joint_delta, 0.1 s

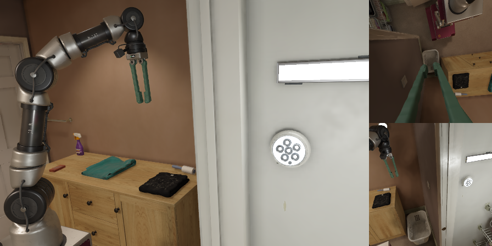R joints 53 6 5 63 2 107 -46, 317 -290 1520, 7 -2 -100, 3 100 -2, 15. Torso joints 313. Camera -470 -801 1609, 89 41 -20, 40 -91 -7

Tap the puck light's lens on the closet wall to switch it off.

R563447451588553415429485
